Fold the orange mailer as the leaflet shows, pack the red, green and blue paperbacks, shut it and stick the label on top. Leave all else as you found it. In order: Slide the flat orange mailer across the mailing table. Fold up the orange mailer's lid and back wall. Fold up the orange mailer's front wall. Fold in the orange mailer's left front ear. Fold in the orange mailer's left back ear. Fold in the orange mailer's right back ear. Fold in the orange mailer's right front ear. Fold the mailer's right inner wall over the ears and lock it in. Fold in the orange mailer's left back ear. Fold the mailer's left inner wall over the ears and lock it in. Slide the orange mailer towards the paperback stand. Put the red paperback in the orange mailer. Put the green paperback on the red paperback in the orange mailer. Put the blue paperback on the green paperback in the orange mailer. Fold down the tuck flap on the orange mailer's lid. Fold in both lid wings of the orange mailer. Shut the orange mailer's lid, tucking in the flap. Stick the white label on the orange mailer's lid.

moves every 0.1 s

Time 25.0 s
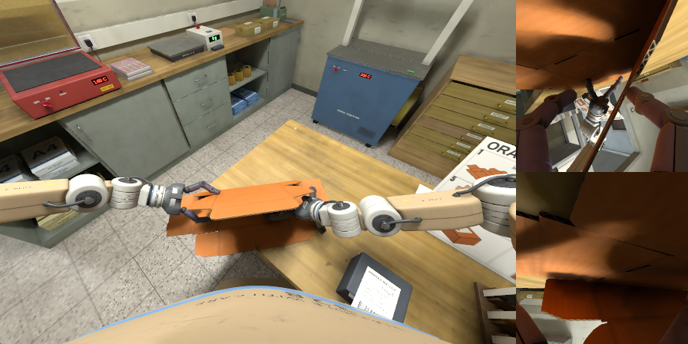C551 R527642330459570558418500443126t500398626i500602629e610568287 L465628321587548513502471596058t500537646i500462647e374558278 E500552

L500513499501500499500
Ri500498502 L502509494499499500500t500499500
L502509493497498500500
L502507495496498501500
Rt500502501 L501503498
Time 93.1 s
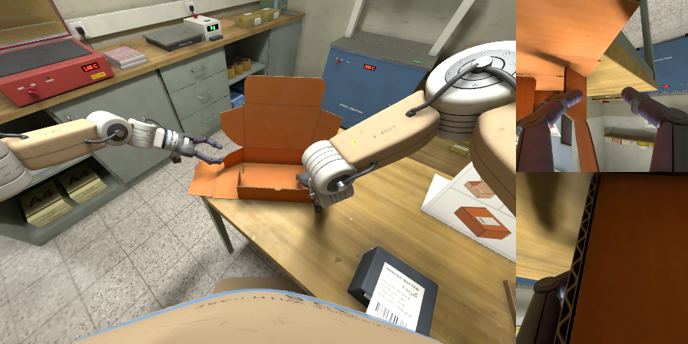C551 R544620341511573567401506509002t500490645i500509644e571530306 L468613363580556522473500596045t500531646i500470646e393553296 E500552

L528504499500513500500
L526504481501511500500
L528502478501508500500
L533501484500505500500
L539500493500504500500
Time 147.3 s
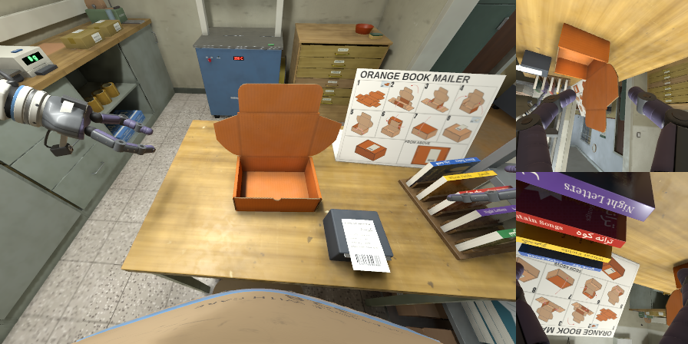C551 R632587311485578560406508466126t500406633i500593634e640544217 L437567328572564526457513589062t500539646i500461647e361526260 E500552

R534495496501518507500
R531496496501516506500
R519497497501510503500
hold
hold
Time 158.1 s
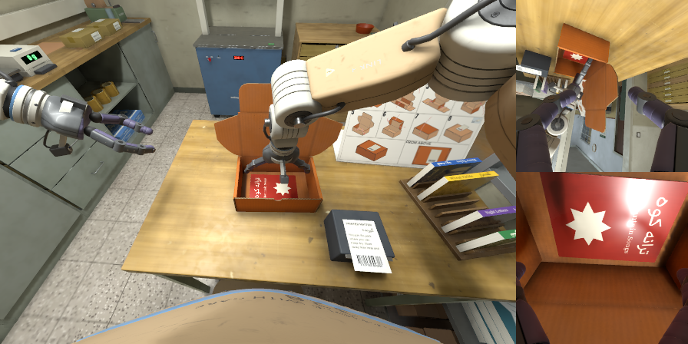C551 R515606337503597524400503499126t500408634i500592635e556510299 L438567328572564526457513589062t500539646i500461647e362526259 E500552

R513453486500489490500e497464482
R524459486502490494500
R539472487506492501500
R550486487509495508500
R554493487511496511500e576492489
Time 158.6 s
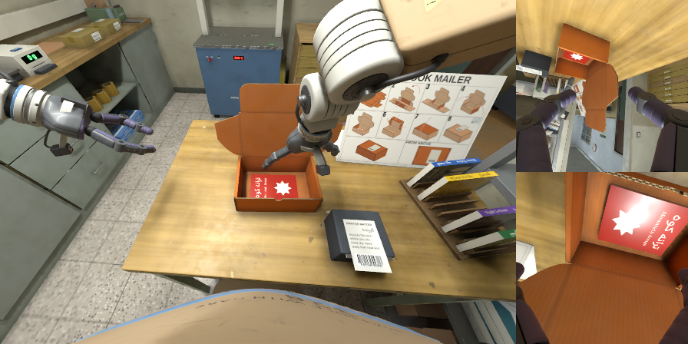C551 R531589331503594533402508484126t500407633i500593634e574495293 L438567328572564526457513589062t500539646i500461647e362526259 E500552

R553495486511497512500e579499482
R552495485510497513500e584512475
R553496486510497513500e589524464
R553497487511497512500
R551497488511497512500e582550435
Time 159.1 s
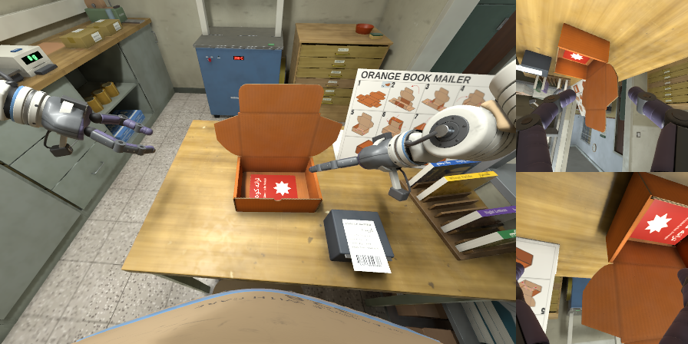C551 R558587324478583551403489477126t500407633i500593634e620504274 L437567328572564526457514589062t500539646i500461647e361526259 E500552

R544497490509498510500e558541432
R535497491507499508500e539537437
R530497492506498507500e530556442
R530498492506498507500e521580446
R537498489506499506500e506588445
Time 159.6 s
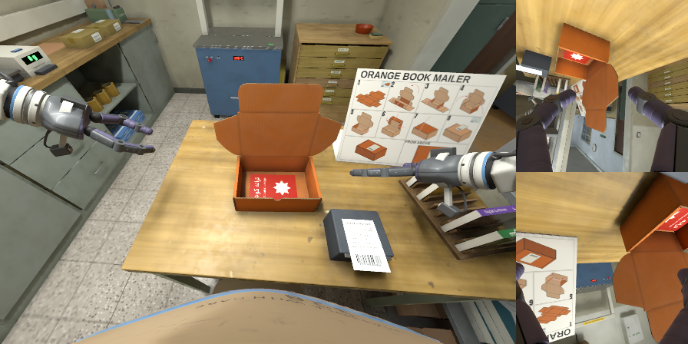C551 R577585320463570561407477471126t500407633i500593634e642536240 L437567328572564526457513589062t500539646i500461647e361526259 E500552

R543498485506500505500e493571447
R548500480503502501500e489543454
R548500477500504497500e491516462
R547499475499505494500e493499466
R548499474498505493500e494490467
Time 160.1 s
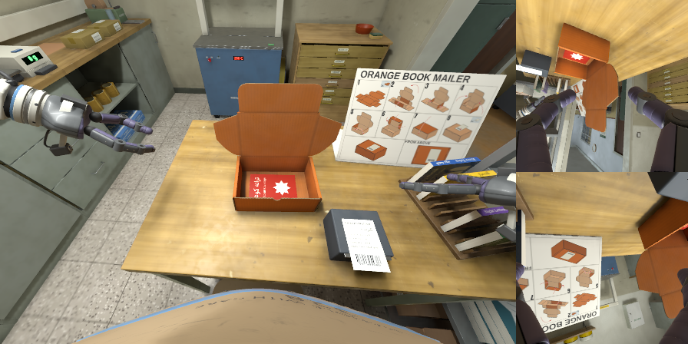C551 R601585310464566566407478472126t500407633i500593634e637558215 L437566328572564526457513589062t500539646i500461647e361526260 E500552

R548499474497505492500e495484470
R546499475497505492500e495479473
R547498474497505493500e493475471
R546498475497505493500e493474475
R546499475498505492500
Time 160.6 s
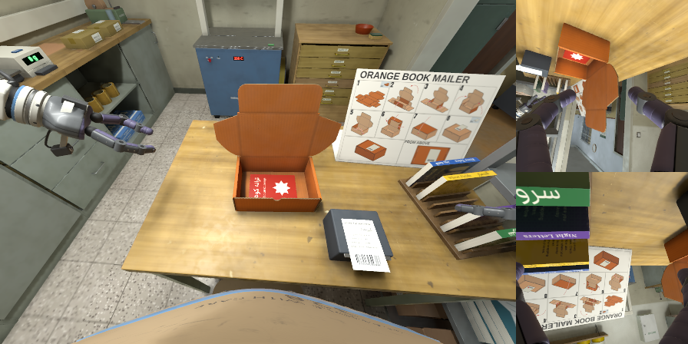C551 R626585297479573565403489481126t500407633i500593634e633548199 L437567329572564526457513589062t500539646i500461647e361526260 E500552

R545499475498505492500e494485484
R545498475498505493500e495483486
R542498477498505493500
R524499486
R508499495499501498500
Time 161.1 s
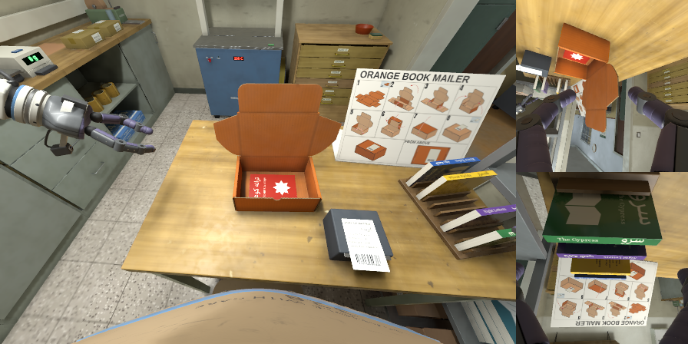C551 R647585285492576565401499488126t500407633i500593634e629541193 L437567329572564526457513589062t500539646i500461647e361526260 E500552

hold
hold
hold
hold
R498498499
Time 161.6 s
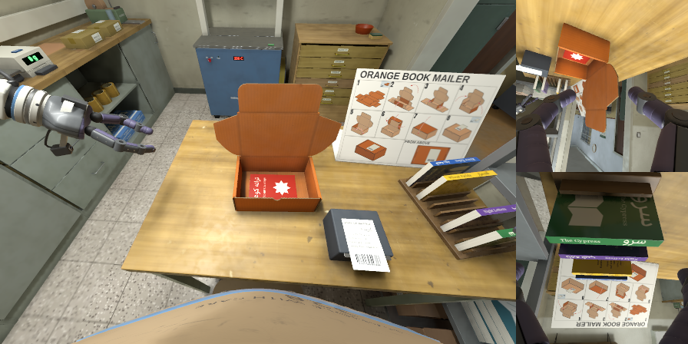C551 R648585285492576564401500488126t500407633i500593634e630541193 L437567329572564526457513589062t500539646i500461647e361526260 E500552

hold
hold
R499502499
R500517500
R501533500t500503503i500496503
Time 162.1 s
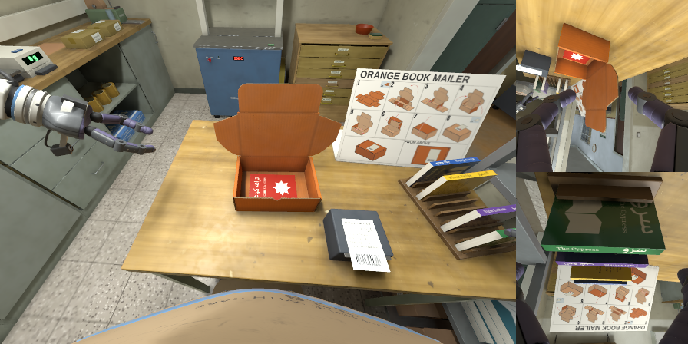C551 R648591286492576564401500488126t500407633i500593634e629542193 L437567329572564526457513589062t500539646i500461647e361526260 E500552

R501534500
R500527499t500499500i500498501
R499515498t500505503i500490506
Rt500502501i500499501
hold
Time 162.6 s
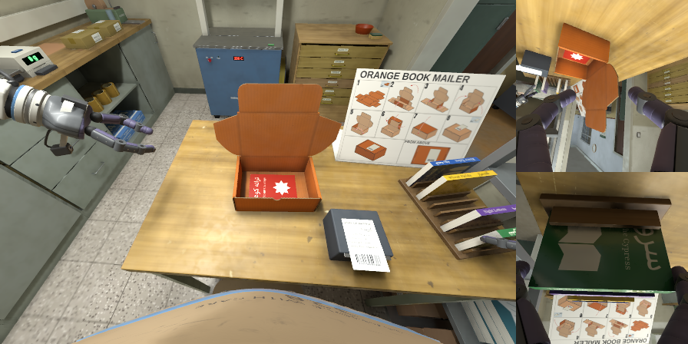C551 R648601286492576564401500488126t500411637i500587638e629546192 L437567329572564526457513589062t500539646i500461647e361526260 E500552

Rt500503503
hold
Rt500504503
Rt500506504
Rt500506504
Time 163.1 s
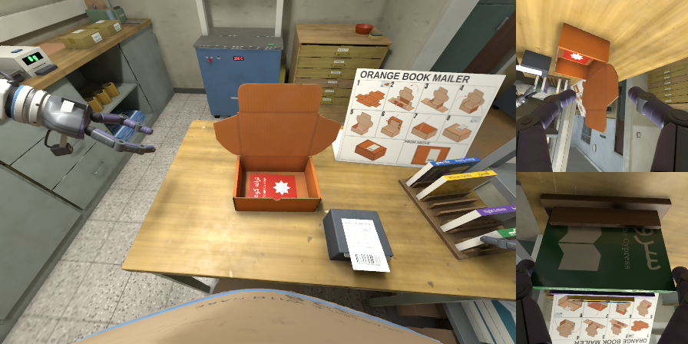C551 R648601286492576564401500488126t500417641i500588638e629546192 L437567329572564526457513589062t500539646i500461647e361526260 E500552

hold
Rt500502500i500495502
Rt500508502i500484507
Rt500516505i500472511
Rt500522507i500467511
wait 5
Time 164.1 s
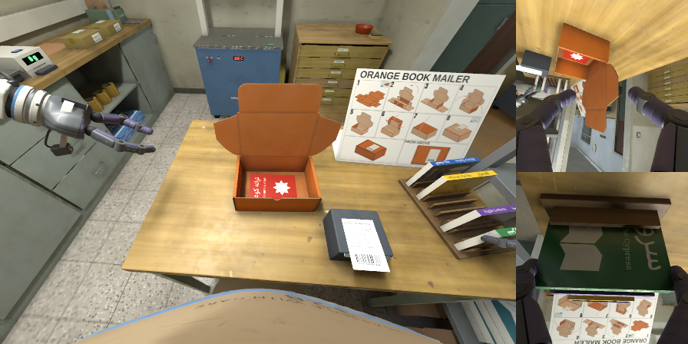C551 R648601286492576564401500488126t500422643i500584640e629545192 L437567329572564526457513589062t500539646i500461647e361526260 E500552

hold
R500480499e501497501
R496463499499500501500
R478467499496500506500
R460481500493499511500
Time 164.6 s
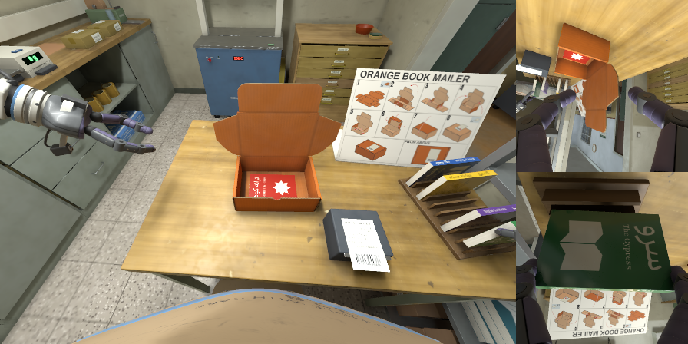C551 R641590285488578561401493488126t500422643i500584640e629542193 L437566329572564526457513589062t500539646i500461647e361526260 E500552

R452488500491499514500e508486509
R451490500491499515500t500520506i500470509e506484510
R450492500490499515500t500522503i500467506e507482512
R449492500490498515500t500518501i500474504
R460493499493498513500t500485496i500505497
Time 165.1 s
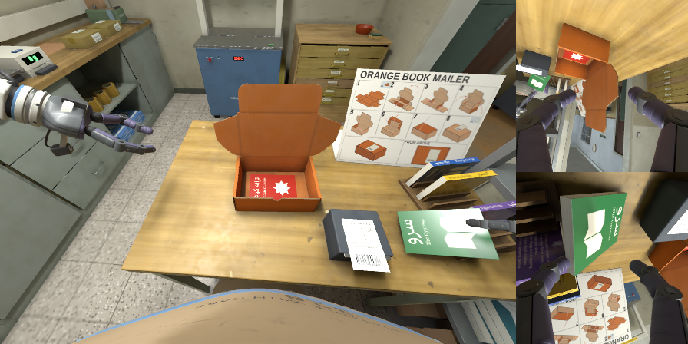C551 R615586286466582546406467490067t500455650i500539652e633535198 L437567329572564526457513589062t500539646i500461647e361526260 E500552

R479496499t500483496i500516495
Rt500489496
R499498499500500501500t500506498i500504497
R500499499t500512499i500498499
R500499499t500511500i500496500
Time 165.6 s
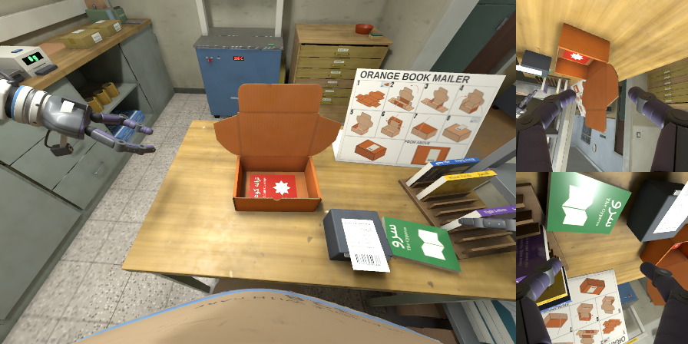C551 R612585285462581545408462491091t500446646i500553647e634535200 L437567329572564526457513589062t500539646i500461647e361526260 E500552

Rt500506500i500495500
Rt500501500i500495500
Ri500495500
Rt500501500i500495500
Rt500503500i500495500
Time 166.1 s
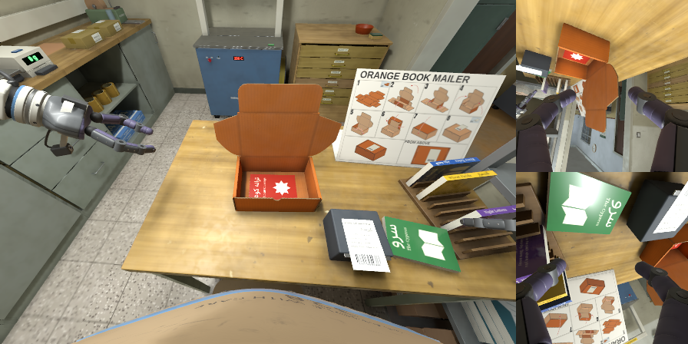C551 R612585285462581545408462491081t500449646i500547647e634535200 L437567329572564526457513589062t500539646i500461647e361526260 E500552

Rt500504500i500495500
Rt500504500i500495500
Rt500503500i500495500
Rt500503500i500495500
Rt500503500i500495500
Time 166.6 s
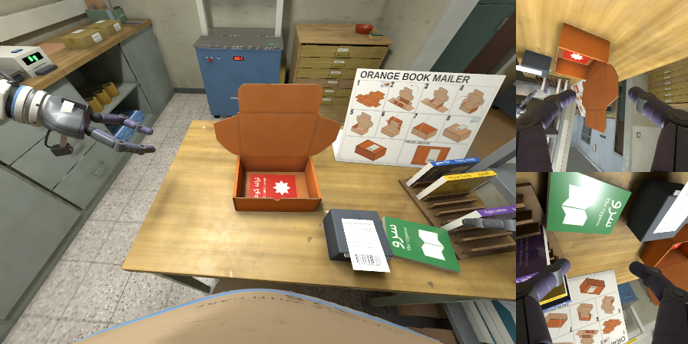C551 R612585285462581545408462491069t500455646i500540647e634535200 L437567329572564526457513589062t500539646i500461647e361526260 E500552

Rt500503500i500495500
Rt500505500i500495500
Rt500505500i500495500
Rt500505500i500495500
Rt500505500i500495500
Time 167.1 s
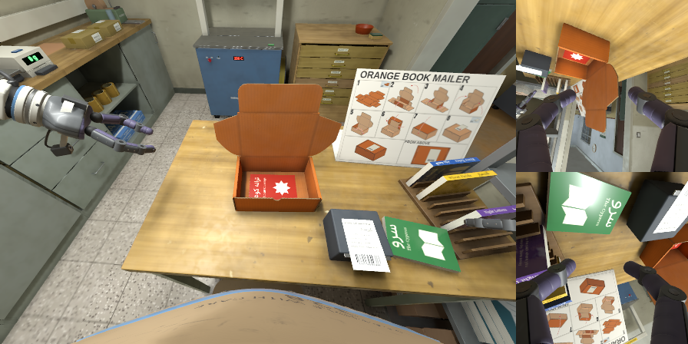C551 R612585285462581545408462491055t500461646i500533647e634535200 L437567329572564526457513589062t500539646i500461647e361526260 E500552

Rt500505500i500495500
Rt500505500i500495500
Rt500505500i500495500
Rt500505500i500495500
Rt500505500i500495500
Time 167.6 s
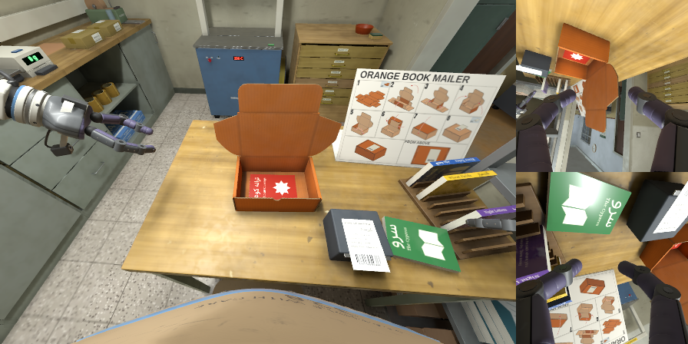C551 R612585285462581545408462491041t500469646i500526647e634535200 L437567329572564526457513589062t500539646i500461647e361526260 E500552

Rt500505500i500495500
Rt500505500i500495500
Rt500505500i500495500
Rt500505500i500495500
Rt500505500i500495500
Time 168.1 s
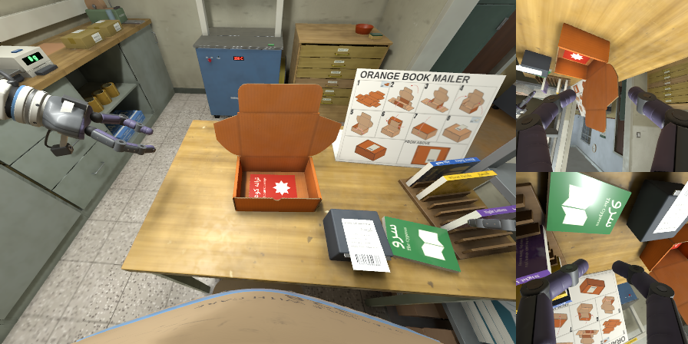C551 R612585285462581545408462491026t500477646i500519647e634535200 L437567329572564526457513589062t500539646i500461647e361526260 E500552

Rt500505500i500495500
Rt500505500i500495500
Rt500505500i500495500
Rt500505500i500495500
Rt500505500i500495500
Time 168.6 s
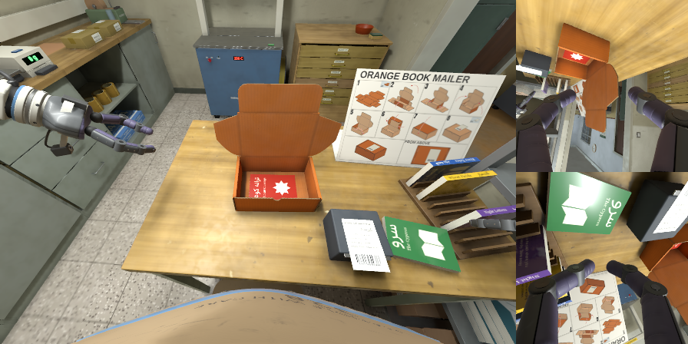C551 R612585285462581545408462491011t500484646i500512647e634535200 L437567329572564526457513589062t500539646i500461647e361526260 E500552

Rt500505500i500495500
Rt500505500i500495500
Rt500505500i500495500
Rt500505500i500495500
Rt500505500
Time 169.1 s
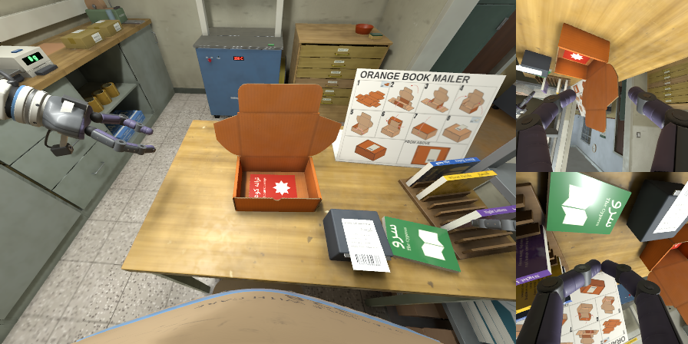C551 R612585285462581545408462491000t500491646i500506647e634535200 L437567329572564526457513589062t500539646i500461647e361526260 E500552

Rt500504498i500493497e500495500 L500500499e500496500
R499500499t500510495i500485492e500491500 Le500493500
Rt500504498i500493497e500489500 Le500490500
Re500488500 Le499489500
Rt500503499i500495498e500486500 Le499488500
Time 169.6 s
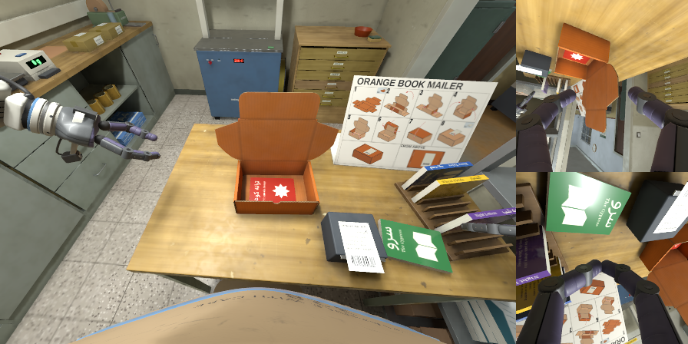C551 R612592286462581545408462491000t500492646i500505647e634537200 L437573329572564526457513589062t500539646i500461647e361529260 E500552

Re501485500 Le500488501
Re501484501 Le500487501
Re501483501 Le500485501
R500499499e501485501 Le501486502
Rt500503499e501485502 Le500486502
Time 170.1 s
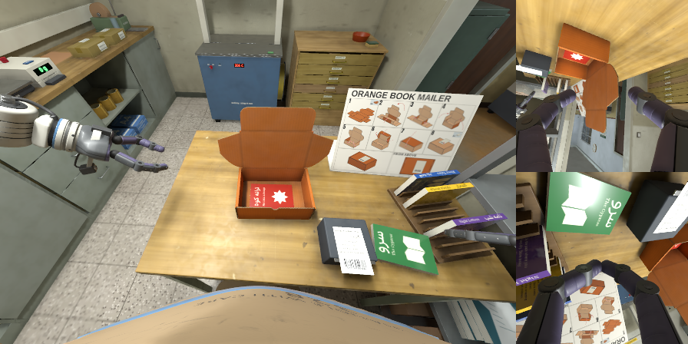C551 R612602286462581545408462491000t500492646i500505647e634538201 L437584330572564525457513589062t500539646i500461647e361532261 E500552

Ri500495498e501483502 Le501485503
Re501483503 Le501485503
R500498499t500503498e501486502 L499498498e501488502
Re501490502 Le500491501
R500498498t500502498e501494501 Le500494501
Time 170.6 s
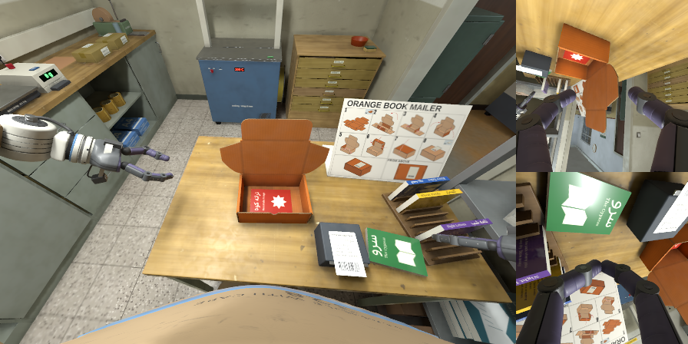C551 R612611287462581545408462491000t500492646i500505647e635539202 L437592330572564525457513589062t500539646i500461647e361534262 E500552

Ri500496498e500494501 L500498499
hold
hold
R496499500500500499500
R481504504497502497500t500492503i500508503
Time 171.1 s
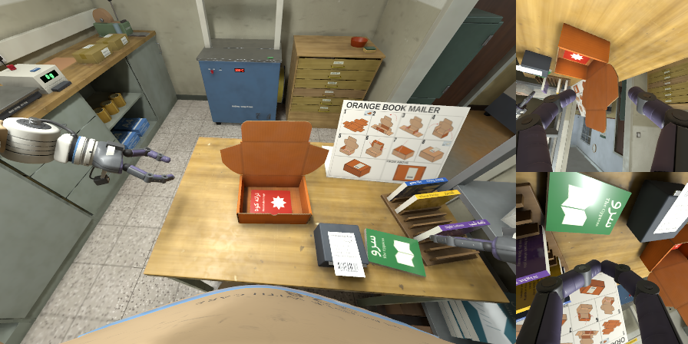C551 R610613287463582545407463492000t500491645i500505646e635539202 L437593330572564526457513589062t500539646i500461647e361534263 E500552

R467510508494504494500t500455506i500549506
R470512506491506493500t500417490i500586492
R482510501488506493500t500418477i500585481
R491508498486506493500t500449477i500558474
R495508497486505493500t500481486i500526482
